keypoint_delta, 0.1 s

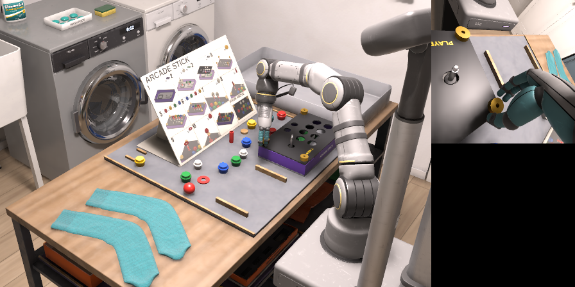R 165 940 1442, 5 98 20, -25 21 -95, 32, tips 13 17 104, 18 61 106, 4 61 105. Base. Camera 1023, 0 55 83, 100 -1 0

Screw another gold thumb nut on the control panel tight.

R514500500446502496499500505t500502500i500499500m500499500 B500500500
